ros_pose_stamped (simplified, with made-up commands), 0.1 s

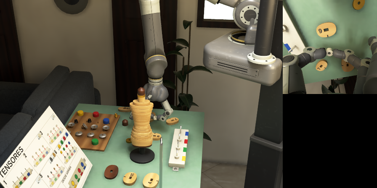R 405 109 79, 0 0 -100, 98 19 0, 13, tips 0 -20 157, 30 100 174, 0 16 159, -30 107 171. Base. Camera -520 1336 981, 56 -69 -45, -78 -63 -1
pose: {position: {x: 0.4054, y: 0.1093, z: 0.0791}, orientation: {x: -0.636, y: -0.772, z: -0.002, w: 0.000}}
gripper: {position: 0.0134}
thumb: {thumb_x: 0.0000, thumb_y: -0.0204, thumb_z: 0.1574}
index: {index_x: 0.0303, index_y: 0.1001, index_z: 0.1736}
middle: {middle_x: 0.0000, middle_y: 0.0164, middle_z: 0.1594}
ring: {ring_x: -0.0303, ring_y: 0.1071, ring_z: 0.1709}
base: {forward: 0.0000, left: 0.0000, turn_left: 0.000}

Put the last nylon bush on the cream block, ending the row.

pose: {position: {x: 0.3597, y: 0.0871, z: 0.0816}, orientation: {x: -0.669, y: -0.744, z: 0.002, w: 0.000}}
gripper: {position: 0.0003}
thumb: {thumb_x: 0.0000, thumb_y: -0.0181, thumb_z: 0.1565}
index: {index_x: 0.0303, index_y: 0.1004, index_z: 0.1734}
middle: {middle_x: 0.0000, middle_y: 0.0131, middle_z: 0.1574}
ring: {ring_x: -0.0303, ring_y: 0.1114, ring_z: 0.1680}
base: {forward: -0.0002, left: 0.0000, turn_left: 0.000}
